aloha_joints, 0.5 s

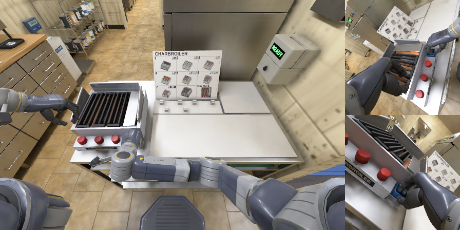R joints -31 36 -57 82 -21 -89 73, 391 193 72, 27 3 -96, 95 17 27, 11, tips 15 33 125, 24 60 125, 6 60 125, -10 41 66, -21 39 59. L joints 83 60 -50 96 85 -100 -38, 405 401 236, 0 -1 -100, -76 65 0, 25, tips 15 -27 125, 24 -66 126, 7 -67 125, -10 -40 66, -21 -39 60. Torso joints 672. Base. Head 0 52. Camera 108 3 647, 61 0 -79, 0 -100 0
[1.451, 1.051, -0.872, 1.678, 1.488, -1.750, -0.663, 0.26, 0.015, -0.027, 0.125, 0.024, -0.066, 0.126, 0.007, -0.067, 0.125, -0.010, -0.040, 0.066, -0.021, -0.039, 0.060, -0.539, 0.625, -0.988, 1.431, -0.374, -1.554, 1.273, 0.12, 0.015, 0.033, 0.125, 0.024, 0.060, 0.125, 0.006, 0.060, 0.125, -0.010, 0.041, 0.066, -0.021, 0.039, 0.059, 0.672, 0.000, 0.000, 0.000, 0.000, 0.908]

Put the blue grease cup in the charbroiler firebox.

[1.451, 1.051, -0.872, 1.680, 1.487, -1.750, -0.662, 0.26, 0.015, -0.027, 0.125, 0.024, -0.066, 0.126, 0.007, -0.067, 0.125, -0.010, -0.040, 0.066, -0.022, -0.039, 0.059, -0.313, 0.670, -0.927, 1.895, -0.185, -1.774, 0.875, 0.12, 0.015, 0.034, 0.124, 0.024, 0.060, 0.125, 0.006, 0.060, 0.125, -0.010, 0.041, 0.066, -0.021, 0.038, 0.059, 0.673, 0.000, 0.000, 0.000, -0.001, 0.907]
